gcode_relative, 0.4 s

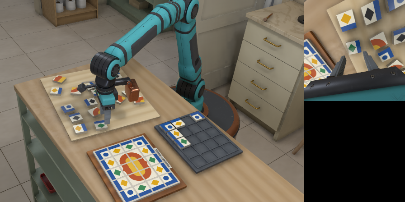R 824 146 920, -1 1 -100, -42 -91 -1, 53. Camera 1524 989 1824, -60 -53 -60, -71 70 9

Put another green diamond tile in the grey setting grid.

G91 G1 X4.9 Y-2.6 Z-6.7 A-0.4 B0.1 C-0.3 S52.9
